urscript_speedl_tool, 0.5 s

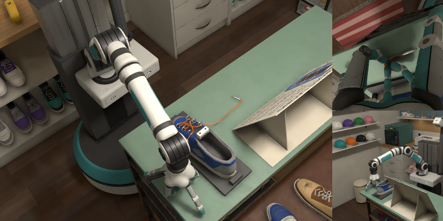R -48 1102 480, 0 100 1, 60 -1 80, 14, tips 0 -15 133, 110 -36 132, 9 12 133, -9 12 132, -112 -36 129. Base. Camera 1114, -7 81 58, 100 8 0

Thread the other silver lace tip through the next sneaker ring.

speedl(in_tool([0.050, 0.036, -0.061, 0.00, -0.13, 0.67]), a=5)
rq_move(227)
set_thumb([0.000, -0.004, -0.001])
set_index([0.000, 0.000, 0.000])
set_middle([0.002, 0.004, -0.001])
set_ring([-0.002, 0.002, 0.000])
set_little([0.000, 0.000, 0.000])
set_base([0.000, 0.000, 0.000])
